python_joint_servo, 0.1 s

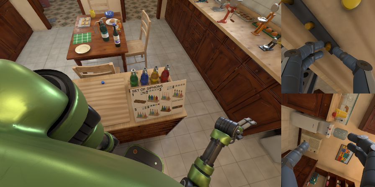R joints 9 -7 121 -34 -92 20, 513 -438 249, 64 -73 -24, 42 7 91, 80, tips 0 -49 145, 12 47 146, -12 48 146. L joints 85 -5 104 34 -99 93, 154 564 47, -11 1 -99, 99 -13 -11, 18, tips 0 18 145, 12 -17 146, -12 -17 146. Torso joints 743. Base. Camera 93 32 885, 47 24 -85, 45 -89 0
right.servo_j([0.153, -0.114, 2.113, -0.600, -1.604, 0.347])
right.gripper.move(0.080)
right.move_thumb(0.000, -0.049, 0.145)
right.move_index(0.012, 0.047, 0.146)
right.move_middle(-0.012, 0.048, 0.146)
left.servo_j([1.492, -0.086, 1.820, 0.596, -1.734, 1.621])
left.gripper.move(0.018)
left.move_thumb(0.000, 0.018, 0.145)
left.move_index(0.012, -0.017, 0.146)
left.move_middle(-0.012, -0.017, 0.146)
torso.move(0.743)
base.move(0.000, 0.000, 0.000)

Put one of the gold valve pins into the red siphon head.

right.move_thumb(0.000, -0.050, 0.145)
right.move_index(0.012, 0.048, 0.146)
right.move_middle(-0.012, 0.049, 0.146)
left.servo_j([1.492, -0.086, 1.819, 0.596, -1.732, 1.619])
left.gripper.move(0.016)
left.move_thumb(0.000, 0.016, 0.145)
left.move_index(0.012, -0.015, 0.146)
left.move_middle(-0.012, -0.015, 0.146)
